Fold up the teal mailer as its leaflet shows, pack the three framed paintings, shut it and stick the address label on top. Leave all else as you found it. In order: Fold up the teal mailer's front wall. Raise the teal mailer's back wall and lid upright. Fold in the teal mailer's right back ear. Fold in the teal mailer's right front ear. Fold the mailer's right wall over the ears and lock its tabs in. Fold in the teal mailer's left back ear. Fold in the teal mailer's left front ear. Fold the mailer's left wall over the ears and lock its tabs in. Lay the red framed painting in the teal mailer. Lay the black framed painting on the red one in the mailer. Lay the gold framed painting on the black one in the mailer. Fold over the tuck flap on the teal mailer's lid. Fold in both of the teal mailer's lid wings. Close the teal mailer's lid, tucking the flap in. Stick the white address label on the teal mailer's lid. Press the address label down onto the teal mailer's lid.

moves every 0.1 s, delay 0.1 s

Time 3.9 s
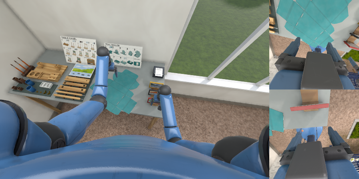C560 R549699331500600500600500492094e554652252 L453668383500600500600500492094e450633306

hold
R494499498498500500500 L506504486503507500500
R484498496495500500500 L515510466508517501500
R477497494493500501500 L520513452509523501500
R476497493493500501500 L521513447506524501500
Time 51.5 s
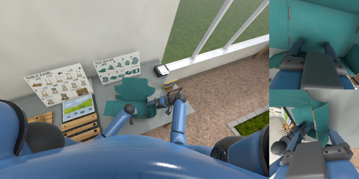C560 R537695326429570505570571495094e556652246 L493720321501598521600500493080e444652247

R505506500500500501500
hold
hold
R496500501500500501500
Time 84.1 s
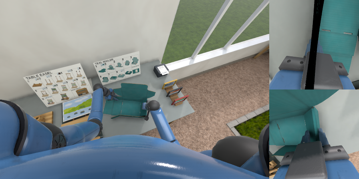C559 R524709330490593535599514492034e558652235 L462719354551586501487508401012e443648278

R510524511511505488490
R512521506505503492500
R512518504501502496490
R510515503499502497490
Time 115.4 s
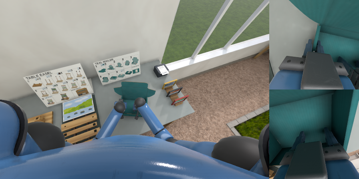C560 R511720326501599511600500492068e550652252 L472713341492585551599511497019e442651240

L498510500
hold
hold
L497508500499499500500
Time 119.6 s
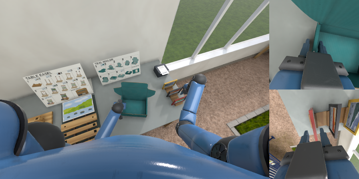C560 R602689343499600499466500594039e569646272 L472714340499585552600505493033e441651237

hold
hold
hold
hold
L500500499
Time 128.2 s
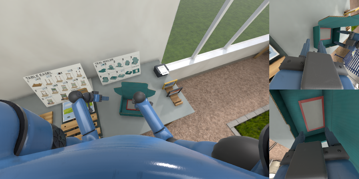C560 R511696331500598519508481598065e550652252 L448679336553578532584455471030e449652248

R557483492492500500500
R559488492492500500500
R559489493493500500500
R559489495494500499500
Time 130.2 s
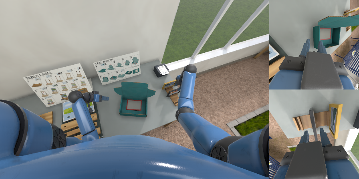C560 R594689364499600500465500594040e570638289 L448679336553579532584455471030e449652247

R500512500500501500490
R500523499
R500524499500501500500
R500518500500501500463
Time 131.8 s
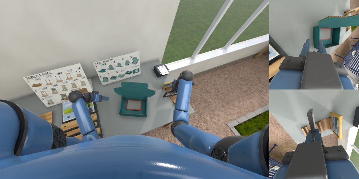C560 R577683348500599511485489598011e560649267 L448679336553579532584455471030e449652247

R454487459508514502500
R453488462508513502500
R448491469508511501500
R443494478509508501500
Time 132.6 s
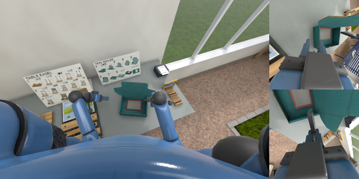C560 R532677330504593537509462592011e556652239 L448679336553579532584455471030e449652247

R438505504511500500500
R443510504513500500500
R454518505514499500500
R467524505513499500500
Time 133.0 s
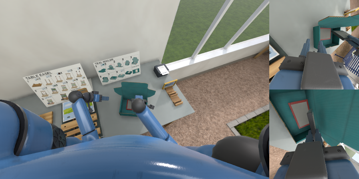C560 R507681332505584553508446584011e555652242 L448679336553579532584455471030e449652247

R482517503508499500500
hold
hold
hold
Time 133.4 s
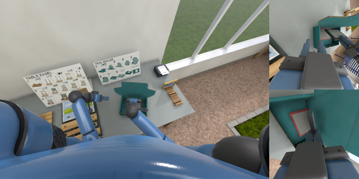C560 R500687333505579561507439579011e555652243 L447679336553579532584455471030e449652247

R500511501504500500500
R500522502507500500500
R500524501509500499500
R500522500509500499500
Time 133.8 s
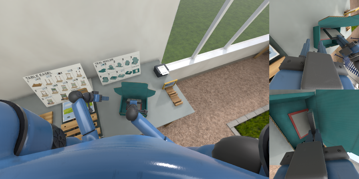C560 R500693334505575566507433574011e556652241 L448679336553579532584455471030e449652247

R500520499509500500500
R499517499509500500500
R500514499509500499500
R500511498507500499510
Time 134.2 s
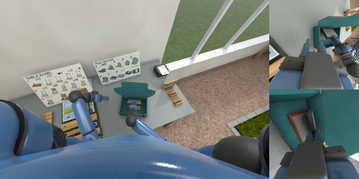C560 R500702333507563577506422563011e558652240 L447679336553579532584455471030e449652247

R500506498504500500509
R500502499
hold
hold
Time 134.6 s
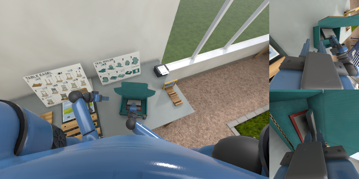C560 R500704333507560580506420560020e559652240 L447679336553579532584455471030e449652247

hold
R500499501500500500520
R500495503
R501492506499500500540
R501495506491500500540
R500501505483500501540
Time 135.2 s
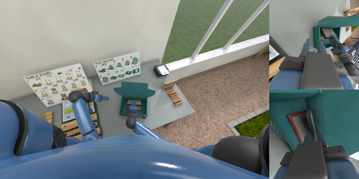C560 R500702335507561579506421560022e559652240 L448679336553579532584455471030e449652247

R499505505480500502540
R500510504480500502538
R500513503480500502500
R500516501480500501500
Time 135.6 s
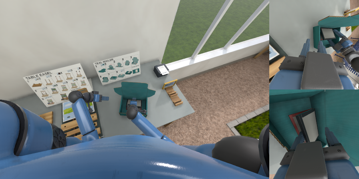C560 R500704337505581559508441580080e553652244 L448679336553579532584455471030e449652247

R500518500480500501500
R500518499481500502500
R500511495488500501500
R499503492
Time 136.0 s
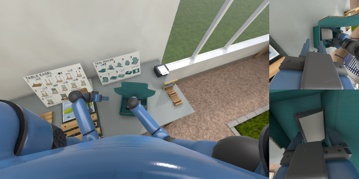C560 R500712337502595532509468594089e547651254 L448679336553579532584455471030e449652247

R500500493
hold
hold
hold
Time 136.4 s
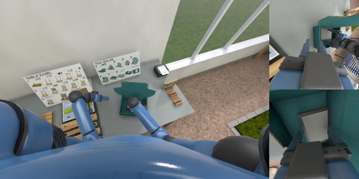C560 R500713334502596529509471595089e547651254 L447679336553579532584455471030e449652248

R503480498499500500470
R508461495497500500460
R520459493493500501460
R534465492490500501460
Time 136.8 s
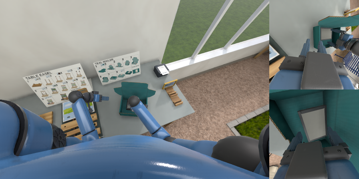C560 R503702333502597526509474596081e548651252 L448679336553579532584455471030e449652247

R547473492490500500466
R555480492491500500500
R558486492492500500500
R558489492493500500500
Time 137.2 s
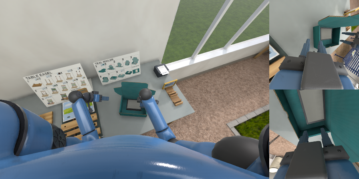C560 R524691329500599512509488599040e553652249 L447679336553578532584455471030e449652247

R558489493493500500500
R557489496494499500500
R551491507497497499500
R544493520499495499500
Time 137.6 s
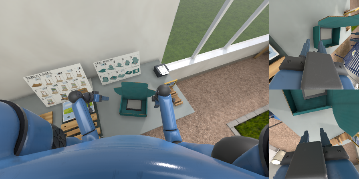C560 R548686327499600504508496600040e555652250 L447679336553578532584455471030e449652247

R537496534499493499500
R532497545498491499500
R529497551498489499500
R528498553498489499500
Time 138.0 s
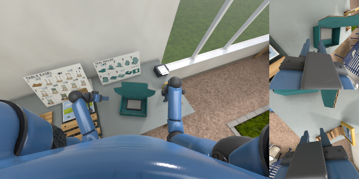C560 R564685343498600501496499600040e558648269 L447679336553579532584455471030e449652247

R528498553499489499500
R528497554501489499500
R528497554501489499500
R528498552501489500500
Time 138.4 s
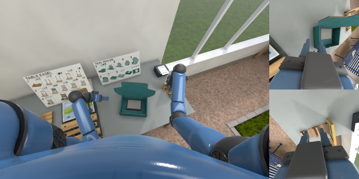C560 R576684367499600499479500598040e564637292 L447679336553579532584455471030e449652247

R524501546501490500500
R519506537501492499500
R511511521
R504514507501498500500
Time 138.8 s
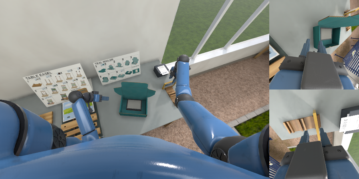C560 R585685383499600499466501594040e569625305 L447679336553579532584455471030e449652247

R501510501
R500503500
hold
hold
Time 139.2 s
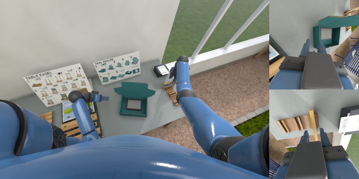C560 R587689385499600500465500594040e570623308 L448679336553579532584455471030e449652247

hold
hold
hold
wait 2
R499511499500501500490
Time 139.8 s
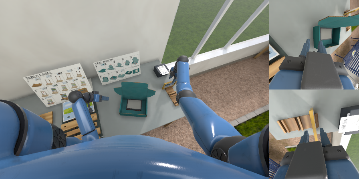C560 R586689385499600500465500594040e570623308 L447679336553579532584455471030e449652247

R499523499
R500524500500501500500
R501518500
R500510500501500500470
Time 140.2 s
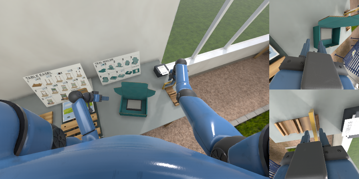C560 R586698385499600499466500594030e570621310 L447679336553579532584455471030e449652247

R500504500
hold
hold
hold
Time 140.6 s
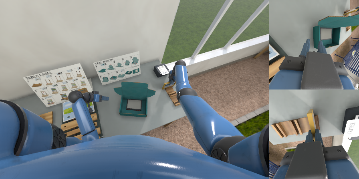C560 R586700385499600500466499594011e570621310 L448679336553579532584455471030e449652247

R500485499
R499471497
R497471490501502500500
R494477481502505500500
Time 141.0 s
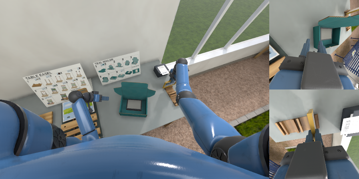C560 R586692384499600501466499594011e569624306 L447679336553579532584455471030e449652247

R490484469503507500500
R487489460504508501500
R484491453505510501500
R482490448505511501500
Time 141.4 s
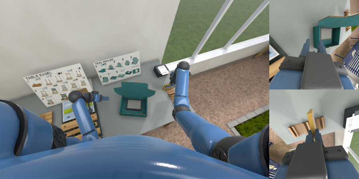C560 R581686370499600507477493597011e566637291 L447679336553579532584455471030e449652247

R481489445506512501500
R481489445506512502500
R480489446506511502500
R478490448506511501500
